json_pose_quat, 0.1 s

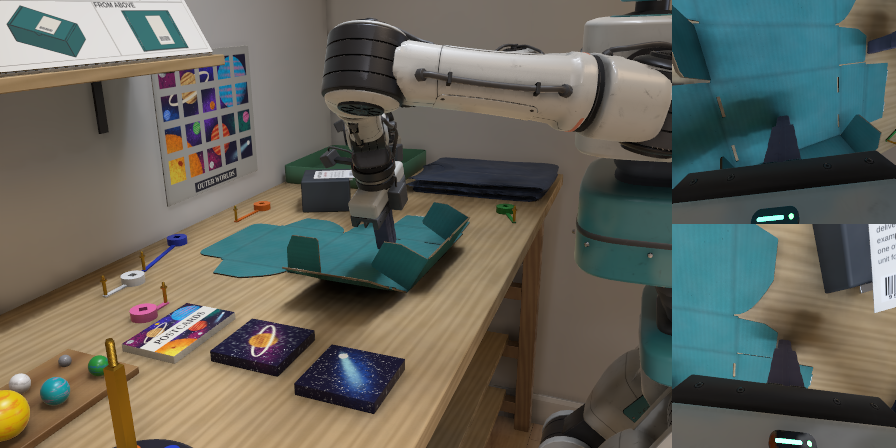R 550 -213 815, 1 0 -100, -2 -100 0, 0. L 442 14 815, 0 -35 -94, -2 -94 35, 0. Base. Camera 65 983 1216, 42 -85 -31, -90 -43 -4
{"right": {"position": [0.550, -0.213, 0.815], "rotation": [0.000, 1.000, -0.012, 0.005], "gripper": 0.000}, "left": {"position": [0.442, 0.014, 0.815], "rotation": [0.179, 0.984, -0.010, 0.004], "gripper": 0.000}, "base": [0.000, 0.000, 0.000]}

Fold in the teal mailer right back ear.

{"right": {"position": [0.551, -0.208, 0.812], "rotation": [0.000, 1.000, -0.013, 0.004]}, "left": {"position": [0.438, 0.015, 0.798], "rotation": [0.174, 0.985, -0.009, -0.003]}, "base": [0.000, 0.000, 0.001]}
